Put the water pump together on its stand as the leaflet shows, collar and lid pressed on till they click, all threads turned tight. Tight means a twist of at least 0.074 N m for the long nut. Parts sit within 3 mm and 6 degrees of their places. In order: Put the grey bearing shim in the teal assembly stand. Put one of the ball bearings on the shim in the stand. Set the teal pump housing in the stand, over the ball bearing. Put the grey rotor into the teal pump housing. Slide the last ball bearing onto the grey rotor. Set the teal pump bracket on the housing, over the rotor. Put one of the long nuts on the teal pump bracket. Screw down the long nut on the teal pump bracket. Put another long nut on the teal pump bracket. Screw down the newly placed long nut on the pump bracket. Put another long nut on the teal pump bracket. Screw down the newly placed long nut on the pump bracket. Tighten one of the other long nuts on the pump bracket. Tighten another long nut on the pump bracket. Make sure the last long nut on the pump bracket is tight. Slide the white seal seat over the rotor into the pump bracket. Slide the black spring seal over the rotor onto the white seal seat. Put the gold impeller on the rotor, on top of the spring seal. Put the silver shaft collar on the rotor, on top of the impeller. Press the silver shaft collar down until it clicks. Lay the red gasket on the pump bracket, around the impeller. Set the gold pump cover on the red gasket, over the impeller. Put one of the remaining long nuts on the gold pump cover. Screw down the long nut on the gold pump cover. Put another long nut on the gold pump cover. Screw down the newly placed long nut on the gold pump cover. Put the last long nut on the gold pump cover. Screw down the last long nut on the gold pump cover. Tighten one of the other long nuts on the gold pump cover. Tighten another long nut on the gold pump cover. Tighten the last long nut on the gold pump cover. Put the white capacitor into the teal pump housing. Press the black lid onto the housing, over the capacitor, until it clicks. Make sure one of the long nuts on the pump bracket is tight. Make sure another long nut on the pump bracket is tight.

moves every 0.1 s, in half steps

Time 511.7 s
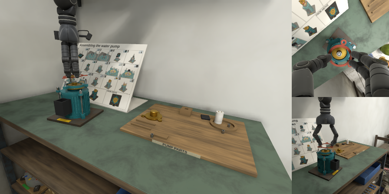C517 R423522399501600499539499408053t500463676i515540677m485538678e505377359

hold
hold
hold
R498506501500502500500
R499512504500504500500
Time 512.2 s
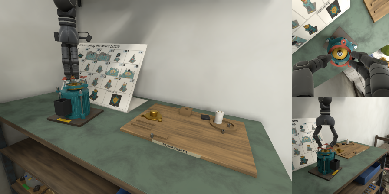C517 R423523399499600500539500408053t500463676i515540677m485538678e505379360

R499514502
R500512500
R499506498
Re498498501
hold
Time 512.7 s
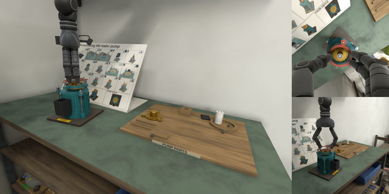C517 R423526400499600500538500408053t500463676i515540677m485538678e505380360

hold
hold
hold
R498514499
R498526499
R497520497
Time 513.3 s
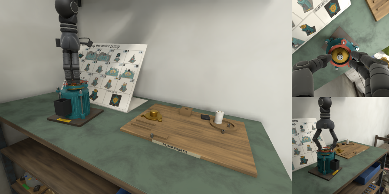C517 R424529400499600500538500408053t500463676i515540677m485538678e504382361

hold
hold
hold
hold
R498498499
hold
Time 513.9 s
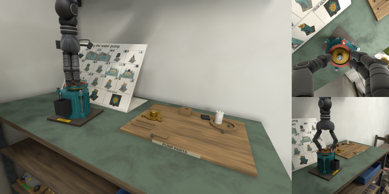C517 R423530400499600500538500408053t500463675i515539677m485538678e504383361

R498500499
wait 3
Rt500501500
Rt500497501i500501501m500501500
Rt500494501i500503501m500503500
Rt500493501m500504500
